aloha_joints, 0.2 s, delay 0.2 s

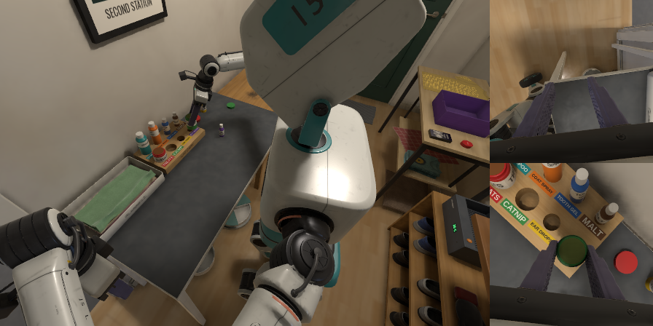R joints 106 68 -105 104 90 -68 15, 526 -325 106, 35 14 -93, 38 -93 0, 44. L joints 105 67 -86 107 -79 105 -62, 413 343 179, 0 0 -100, 97 -23 0, 52. Torso joints 342. Base. Camera 137 394 728, 12 -65 -75, -97 -24 5
[1.836, 1.173, -1.499, 1.867, -1.376, 1.836, -1.078, 0.41, 1.856, 1.182, -1.829, 1.823, 1.576, -1.178, 0.258, 0.35, 0.342, 0.000, 0.000, 0.000]

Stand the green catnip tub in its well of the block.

[1.836, 1.174, -1.499, 1.867, -1.375, 1.836, -1.078, 0.41, 1.803, 1.024, -1.790, 1.751, 1.619, -1.153, 0.186, 0.27, 0.342, 0.000, 0.000, 0.000]
